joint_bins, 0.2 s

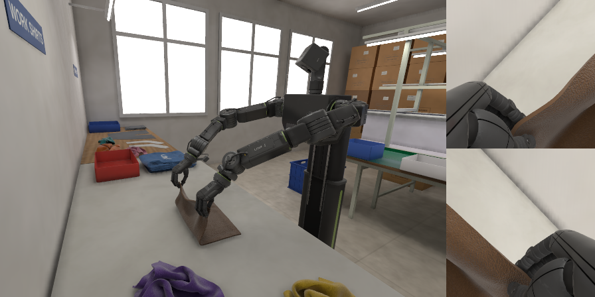R joints 78 25 -103 60 58 -39 50, 696 -150 113, 4 1 -100, 99 10 4, 0, tips 14 37 102, 19 50 105, 4 49 104, -11 45 102, -23 46 92. L joints 87 16 -121 59 64 -34 65, 693 106 111, 4 0 -100, -100 8 -4, 0, tips 15 -36 103, 18 -48 105, 4 -48 105, -10 -43 102, -23 -45 92. Torso joints 793. Base. Camera 981 732 514, -48 -84 -24, -87 49 3

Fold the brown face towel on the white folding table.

127 137 126 151 96 124 161 1 128 128 128 128 128 128 128 128 128 128 128 128 128 128 128 130 138 125 150 95 129 159 0 128 128 128 128 128 128 128 128 128 128 128 128 128 128 128 128 128 128 128
